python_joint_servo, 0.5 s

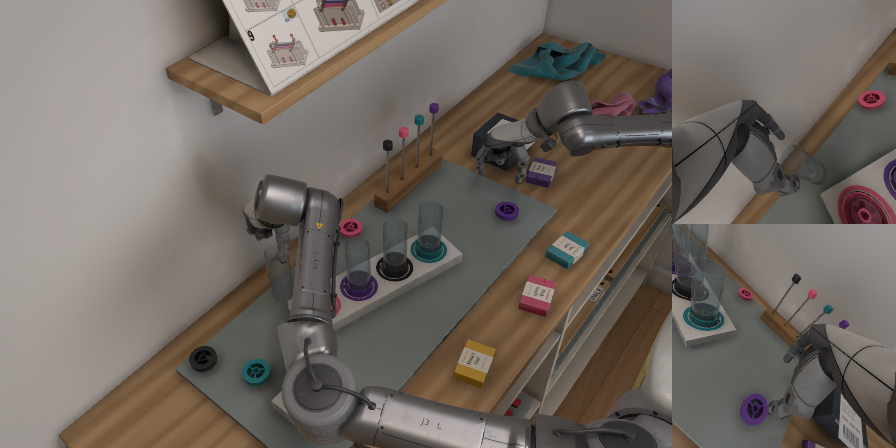R joints 35 80 -24 129 66 -74 45, 580 -358 135, 0 0 -100, 98 18 0, 45, tips 12 9 134, 16 93 136, 7 47 80, -11 43 71. L joints 80 42 -58 81 65 -71 36, 812 122 166, 0 0 -100, -94 34 0, 42, tips 12 -11 134, 16 -91 136, 7 -47 81, -11 -44 71. Torso joints 648. Base. Camera 92 701 1084, 50 -52 -69, -76 -64 -6
right.servo_j([0.614, 1.400, -0.415, 2.258, 1.156, -1.289, 0.786])
right.gripper.move(0.045)
right.move_thumb(0.012, 0.009, 0.134)
right.move_index(0.016, 0.093, 0.136)
right.move_middle(0.007, 0.047, 0.080)
right.move_ring(-0.011, 0.043, 0.071)
left.servo_j([1.392, 0.731, -1.019, 1.412, 1.141, -1.234, 0.622])
left.gripper.move(0.042)
left.move_thumb(0.012, -0.011, 0.134)
left.move_index(0.016, -0.091, 0.136)
left.move_middle(0.007, -0.047, 0.081)
left.move_ring(-0.011, -0.044, 0.071)
torso.move(0.648)
base.move(0.000, 0.000, 0.000)

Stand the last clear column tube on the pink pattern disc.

right.servo_j([0.613, 1.401, -0.415, 2.258, 1.156, -1.288, 0.785])
right.move_index(0.016, 0.092, 0.136)
right.move_ring(-0.011, 0.043, 0.070)
left.servo_j([1.356, 0.726, -1.027, 1.422, 1.110, -1.207, 0.632])
left.gripper.move(0.034)
left.move_thumb(0.013, -0.015, 0.135)
left.move_index(0.016, -0.083, 0.136)
left.move_middle(0.007, -0.046, 0.080)
